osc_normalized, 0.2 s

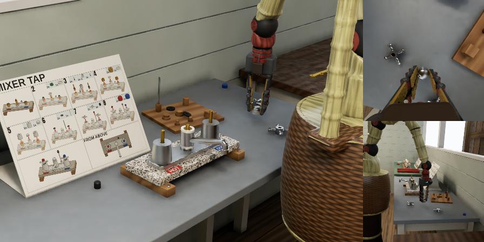R 505 -114 58, 0 0 -100, 85 53 0, 32. Base. Camera -808 1242 810, 72 -57 -40, -60 -80 4

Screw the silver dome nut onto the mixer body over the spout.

[-0.008, 0.018, 0.278, 0.000, 0.000, 0.000, 1.00, 0.000, 0.000, 0.000]
